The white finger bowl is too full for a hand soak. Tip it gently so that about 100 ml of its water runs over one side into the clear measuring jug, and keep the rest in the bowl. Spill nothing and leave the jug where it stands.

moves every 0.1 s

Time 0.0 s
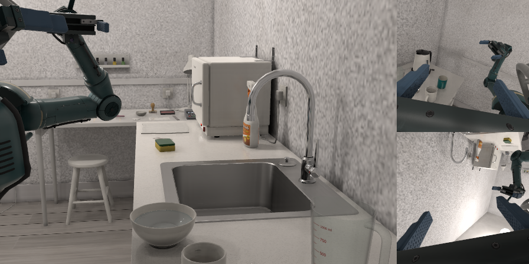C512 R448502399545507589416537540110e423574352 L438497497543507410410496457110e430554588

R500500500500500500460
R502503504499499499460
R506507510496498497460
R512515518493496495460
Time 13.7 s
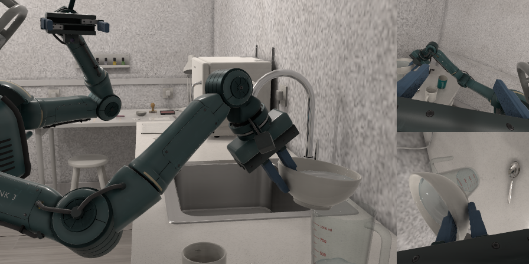C512 R545566441556580520424560475019e464568397 L438497497543508410410496457110e430554589

R500503501504500489500
R501501500503500492500
R501499500502500494500
R497497503501498496500
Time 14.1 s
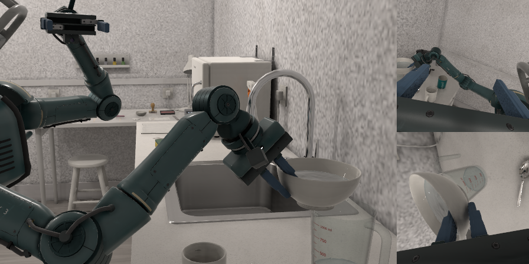C512 R546568441565572523431569478019e461573393 L438497497543508410410496457110e430554589

R491497505501497497500
R483496509501495498500e497508496
R475496513500493499500e497509497
R468498517500490499500
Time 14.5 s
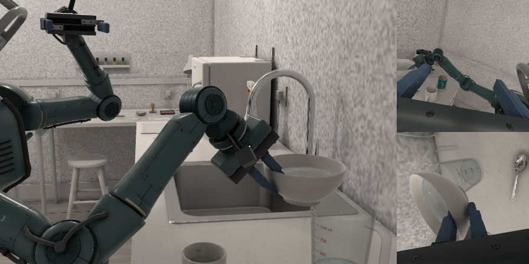C512 R539568444564572528434570473020e460576392 L438497497543508410410495457110e430554588

R463499521501488498500
R459501523501487498500
R457503523500487499500
R455507523500486500500e492514496
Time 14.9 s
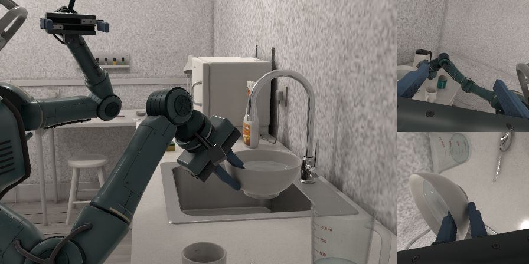C512 R521569453558571540440570461020e456581388 L438497497543508410410496457110e430554588

R456509524501486499500
R457512523501487499500
R457515522501486499500
R459519522501486500500
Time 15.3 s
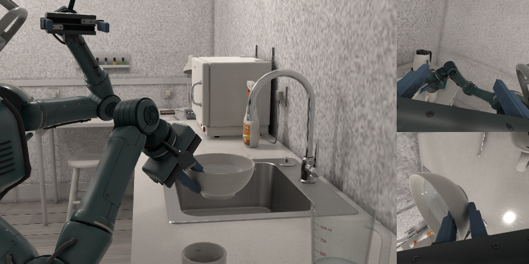C512 R502575463548571551450570449019e452588386 L438497497543508410410496457110e430554588

R461523521501486500500e486520499
R464527519501486499500
R467530517501487499500
R473532513501488500500
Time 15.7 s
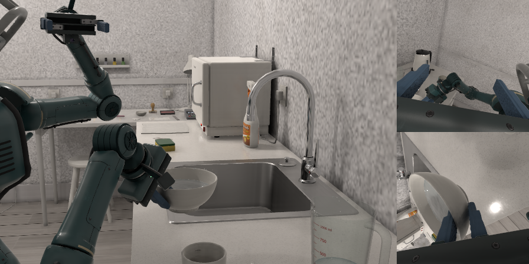C512 R486587471537572559462570440019e445596385 L438497497543507410410496457110e430554588

R479533511501488500500
R485532507501490499500
R490529504501493499500
R494524502501496500500e484512497
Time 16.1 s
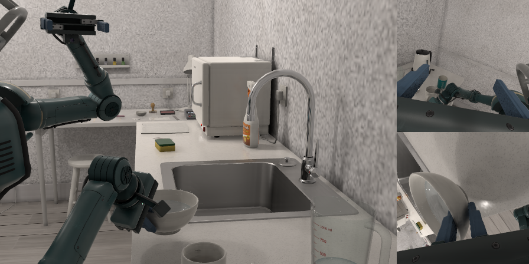C512 R479602474527572564471570434019e437602381 L438497497543508410410496457110e430554588

R497519501
R499513501
R499507500
R500501499502500499500
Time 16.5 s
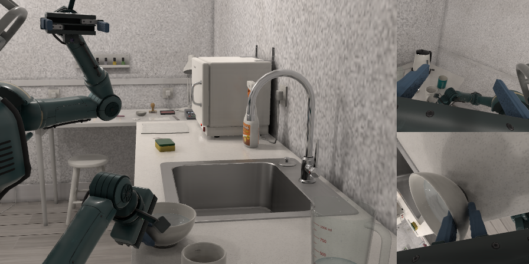C512 R478609475526572564472570434019e433605381 L438497497543508410410496457110e430554588

hold
R500499500
hold
hold
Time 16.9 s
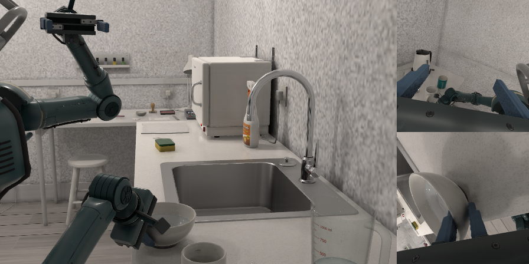C512 R478609475526571565472570434019e433605381 L438497497543507410410496457110e430554588

R500500501500500501527
hold
R499501500
hold
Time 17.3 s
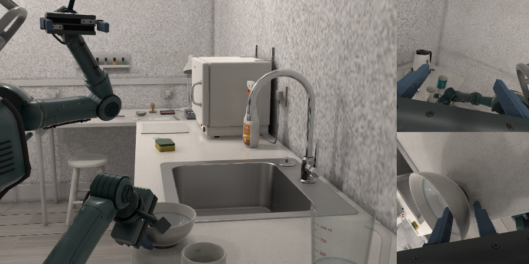C512 R478609475525572565471570434040e433605381 L438497497543507410410496457110e430554588

hold
hold
R500499498
R497490491
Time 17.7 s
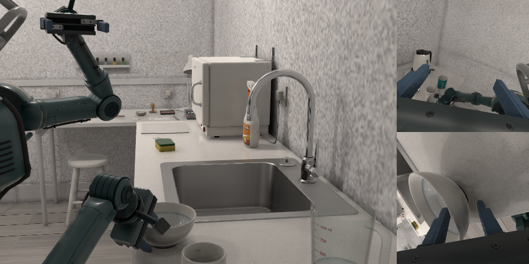C512 R478608474526572565471570434046e433605380 L438497497543507410410496457110e430554588

R493480483
R490471476
R488466472501500500540
R487463470500500500540
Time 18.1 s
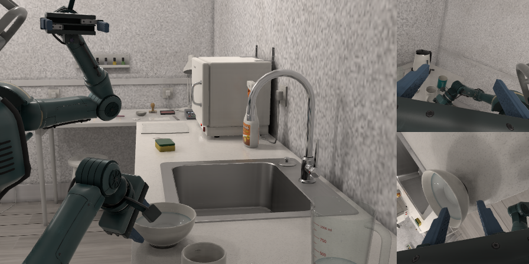C512 R474597464526571565471570435052e432598372 L438497497543507410410496457110e430554588

R488463472500500500540
R491468477500500500540
R493475483500500500540e499488491
R496487492
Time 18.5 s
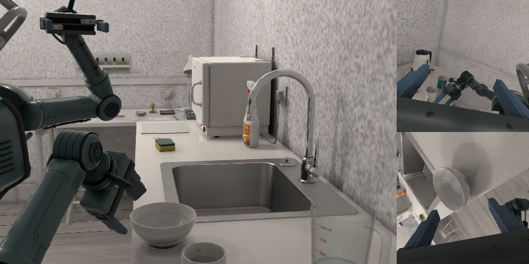C512 R470583454526571565472570435088e431590365 L438497497543507410410496457110e430554588

R499496497
hold
hold
hold
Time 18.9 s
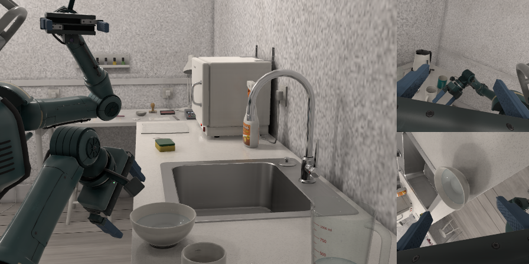C512 R470582453526571565471570435110e431590364 L438497497543507410410496457110e430554588

hold
hold
R501501500
hold
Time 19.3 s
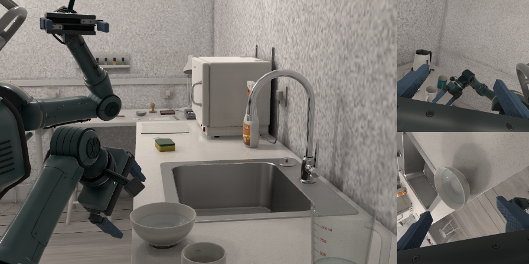C512 R470582453526571565471570435110e431590364 L438497497543507410410496457110e430554588

hold
hold
hold
hold
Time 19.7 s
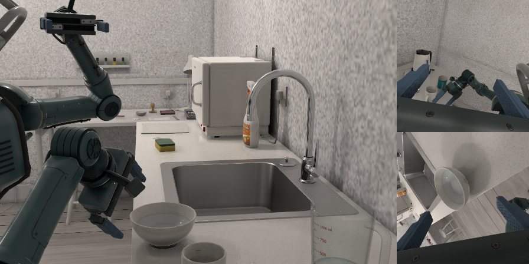C512 R470582453526571565471570435110e431590365 L438497497543507410410496457110e430554589

hold
hold
hold
hold
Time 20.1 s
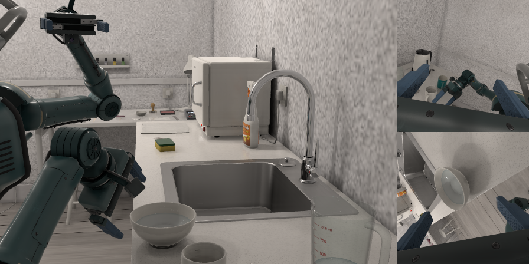C512 R470582453526571565471570435110e431590365 L438497497543507410410496457110e430554589

hold
hold
hold
hold
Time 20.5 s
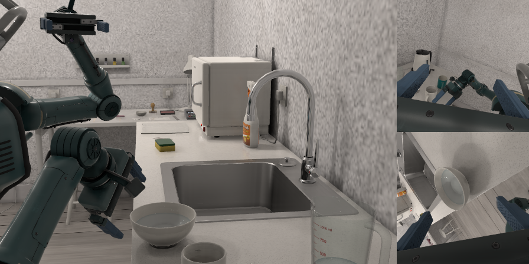C512 R470582453526571565471570435110e431590365 L438497497543507410410496457110e430554589

hold
hold
hold
hold
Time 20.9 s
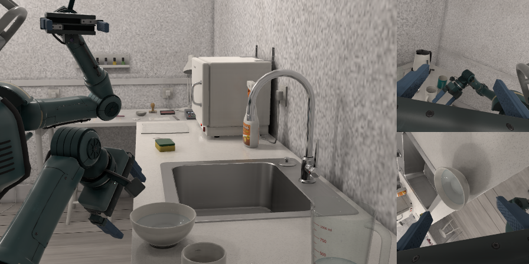C512 R470582453526571565471570435110e431590365 L438497497543507410410496457110e430554589

done
